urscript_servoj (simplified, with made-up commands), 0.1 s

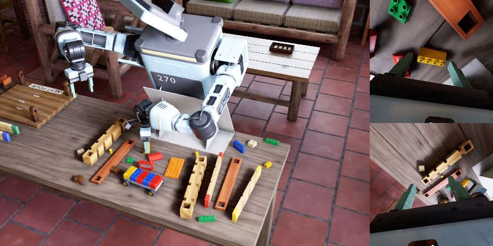R joints 148 69 -108 123 107 -97 -10, 385 -335 309, 1 -2 -100, -88 47 -2, 75. L joints 89 2 -97 104 66 -88 41, 310 -70 32, -1 -1 -100, -89 -46 1, 82. Torso joints 443. Base. Camera 1609 740 1244, -74 -34 -58, -41 91 -2
right: servoj([2.5788, 1.2118, -1.8847, 2.1401, 1.8687, -1.6973, -0.1763])
right: rq_move(82)
left: servoj([1.5563, 0.0414, -1.6983, 1.8163, 1.1480, -1.5290, 0.7150])
left: rq_move(64)
set_torso([0.443])
set_base([0.000, 0.000, 0.0000])

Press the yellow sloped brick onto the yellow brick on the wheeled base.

left: servoj([1.5377, 0.0401, -1.7154, 1.7955, 1.1252, -1.5098, 0.7044])
